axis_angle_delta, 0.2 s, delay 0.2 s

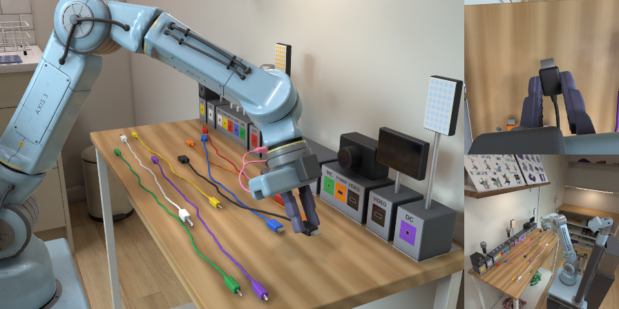R 487 -374 865, 8 -49 -87, -99 -17 0, 20. Base. Camera 90 -912 1211, 42 84 -34, 90 -44 -1

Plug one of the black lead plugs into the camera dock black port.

position: 3.3 -4.2 6.6; rotation: -0.01 -0.01 1.00 25.8; gripper: 0.0
base: 0.0 0.0 0.0
